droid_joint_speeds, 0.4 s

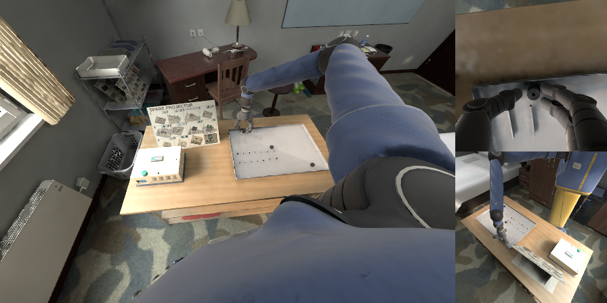R joints 90 48 -125 79 -56 6 -117, 810 -498 829, -1 0 -100, -48 -88 0, 32, tips 0 -28 176, 15 27 178, -15 27 178. Torso joints 838. Base. Head -26 53. Camera 126 -41 1645, 54 -26 -80, -43 -90 0

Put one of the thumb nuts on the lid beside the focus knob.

[-0.01, 0.00, 0.00, -0.01, 0.02, 0.00, -0.01, 0.79, 0.000, 0.007, 0.001, 0.000, -0.006, 0.000, 0.000, -0.006, 0.000, 0.000, 0.000, 0.000, 0.000, 0.00, 0.00]
